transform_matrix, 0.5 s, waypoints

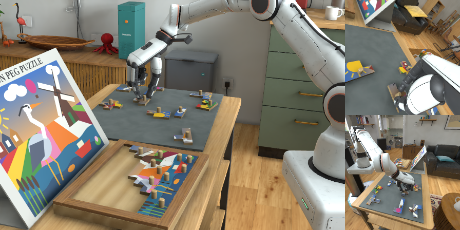R 582 -484 801, 0 0 -100, 92 39 0, 4, tips 22 49 177, 22 85 179, 9 62 105, -14 57 94, -31 55 84. Base. Camera 555 983 1301, -5 -93 -37, -100 4 3
matrix: -0.387 0.922 0.003 0.582 0.922 0.387 0.003 -0.484 0.002 0.004 -1.000 0.801; gripper: 0.004; thumb: 0.022 0.049 0.177; index: 0.022 0.085 0.179; middle: 0.009 0.062 0.105; ring: -0.014 0.057 0.094; little: -0.031 0.055 0.084
base: 0.000 0.000 0.000

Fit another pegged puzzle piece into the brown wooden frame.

matrix: -0.386 0.922 0.005 0.582 0.922 0.386 0.002 -0.484 0.000 0.005 -1.000 0.799; thumb: 0.022 0.048 0.177; ring: -0.015 0.057 0.093; little: -0.030 0.055 0.084
